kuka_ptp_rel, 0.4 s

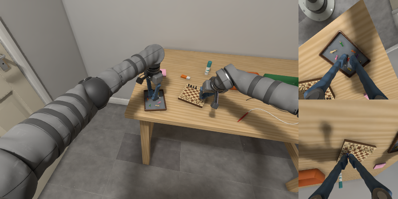R joints 79 28 -96 73 -130 60 -153, 738 -137 59, 48 15 -87, -20 98 6, 4. L joints 71 6 -64 37 94 -107 20, 702 130 37, 0 0 -100, 65 76 0, 12. Camera 99 17 629, 68 15 -71, 21 -98 0

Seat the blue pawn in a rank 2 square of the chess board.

R: PTP_REL {A1 -1.37, A2 -0.52, A3 -0.09, A4 -1.32, A5 0.05, A6 -1.69, A7 -0.34}
R: GRIP(4.4)
L: PTP_REL {A1 -0.54, A2 -1.00, A3 -0.16, A4 -2.80, A5 -1.53, A6 2.53, A7 -3.14}
